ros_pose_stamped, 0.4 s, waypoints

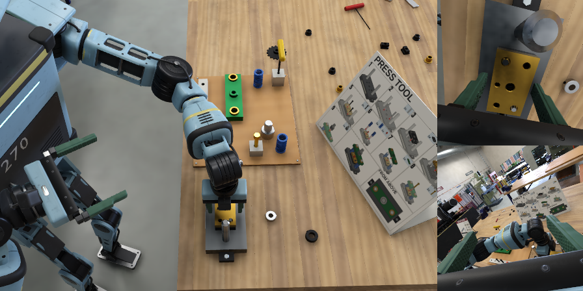R 410 -86 454, 55 83 -9, 77 -55 -33, 110. L 562 104 52, 0 1 -100, 93 38 0, 70. Base. Camera 771 -382 1102, -24 52 -82, 93 38 -3
right_pose: {position: {x: 0.4100, y: -0.0864, z: 0.4540}, orientation: {x: -0.701, y: -0.235, z: -0.533, w: 0.411}}
right_gripper: {position: 0.1100}
left_pose: {position: {x: 0.5617, y: 0.1037, z: 0.0517}, orientation: {x: -0.558, y: -0.830, z: -0.005, w: 0.005}}
left_gripper: {position: 0.0698}
base: {forward: 0.0000, left: 0.0000, turn_left: 0.000}

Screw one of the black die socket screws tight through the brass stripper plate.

right_pose: {position: {x: 0.4099, y: -0.0864, z: 0.4544}, orientation: {x: -0.701, y: -0.235, z: -0.533, w: 0.411}}
left_pose: {position: {x: 0.5573, y: 0.1223, z: 0.1121}, orientation: {x: -0.476, y: -0.879, z: -0.006, w: 0.002}}
base: {forward: -0.0001, left: 0.0002, turn_left: 0.000}
